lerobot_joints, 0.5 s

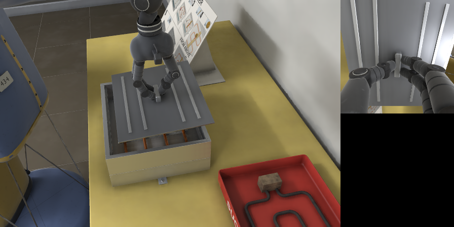R joints 141 29 -120 115 -69 38 -25, 651 -118 1001, 2 0 -100, -96 -28 -2, 7, tips 0 -14 175, 15 16 178, -15 16 178. Torso joints 443. Camera 795 -887 1580, -11 75 -65, 99 10 -5
{"j1.pos": 141.4, "j2.pos": 29.2, "j3.pos": -120.0, "j4.pos": 115.0, "j5.pos": -69.5, "j6.pos": 37.5, "j7.pos": -25.3, "grip.pos": 5, "thumb_x.pos": 0.0, "thumb_y.pos": -14.0, "thumb_z.pos": 175.4, "index_x.pos": 15.2, "index_y.pos": 15.6, "index_z.pos": 177.5, "middle_x.pos": -15.2, "middle_y.pos": 15.7, "middle_z.pos": 177.8, "t1.pos": 443.4}

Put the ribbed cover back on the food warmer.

{"j1.pos": 141.2, "j2.pos": 30.7, "j3.pos": -119.6, "j4.pos": 118.5, "j5.pos": -68.9, "j6.pos": 36.7, "j7.pos": -23.0, "grip.pos": 0, "thumb_x.pos": 0.0, "thumb_y.pos": 16.8, "thumb_z.pos": 157.1, "index_x.pos": 15.2, "index_y.pos": -11.6, "index_z.pos": 164.2, "middle_x.pos": -15.2, "middle_y.pos": -11.7, "middle_z.pos": 164.8, "t1.pos": 443.0}
